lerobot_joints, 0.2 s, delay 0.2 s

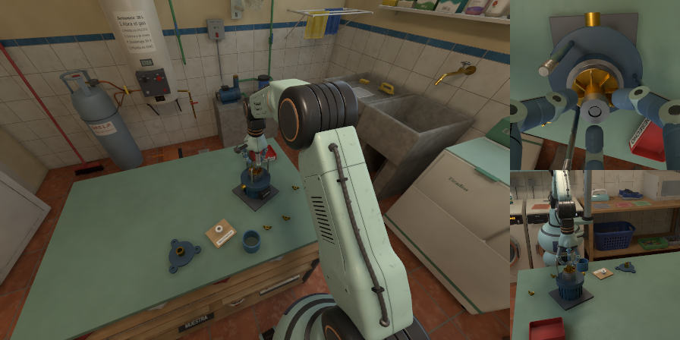R joints 3 39 76 0 60 6, 596 -26 1023, 0 0 -100, 99 -15 0, 36, tips 0 -26 146, 23 13 146, -23 13 146. Torso joints 320. Base. Camera 44 182 1573, 66 -25 -71, -35 -94 0
{"j1.pos": 2.5, "j2.pos": 39.4, "j3.pos": 76.2, "j4.pos": 0.1, "j5.pos": 60.4, "j6.pos": 6.3, "grip.pos": 26, "thumb_x.pos": 0.0, "thumb_y.pos": -26.4, "thumb_z.pos": 146.3, "index_x.pos": 22.6, "index_y.pos": 13.1, "index_z.pos": 146.4, "middle_x.pos": -22.9, "middle_y.pos": 12.6, "middle_z.pos": 146.0, "t1.pos": 319.5, "forward.pos": 0.0, "left.pos": 0.0, "turn_left.pos": 0.0}

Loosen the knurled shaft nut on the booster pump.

{"j1.pos": 2.6, "j2.pos": 39.5, "j3.pos": 76.1, "j4.pos": 0.3, "j5.pos": 60.4, "j6.pos": 58.6, "grip.pos": 26, "thumb_x.pos": 0.0, "thumb_y.pos": -26.1, "thumb_z.pos": 146.4, "index_x.pos": 22.0, "index_y.pos": 12.7, "index_z.pos": 146.5, "middle_x.pos": -23.3, "middle_y.pos": 12.7, "middle_z.pos": 146.1, "t1.pos": 319.5, "forward.pos": 0.0, "left.pos": 0.0, "turn_left.pos": 0.0}
